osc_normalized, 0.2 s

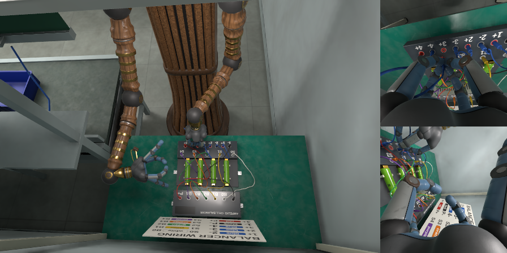R 652 -75 303, -27 94 -21, 77 34 53, 21, tips 0 -20 163, 145 0 159, 0 21 163, -146 0 158. L 463 57 111, 18 -3 -98, -57 81 -13, 6, tips 0 13 178, 12 1 177, -1 -13 178, -14 0 177. Base. Camera 931 175 1466, -39 -11 -92, -4 99 -10

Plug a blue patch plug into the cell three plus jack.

[0.000, 0.000, 0.000, 0.000, 0.000, 0.000, 0.78, 0.000, 0.000, 0.000, 0.000, 0.000, 0.000, 0.000, 0.000, 0.000, 0.000, 0.000, 0.000, 0.001, 0.003, -0.077, 0.000, 0.000, 0.000, 1.00, 0.000, 0.001, -0.005, -0.005, 0.000, -0.006, 0.000, -0.001, -0.006, 0.005, 0.000, -0.006, 0.000, 0.000, 0.000]
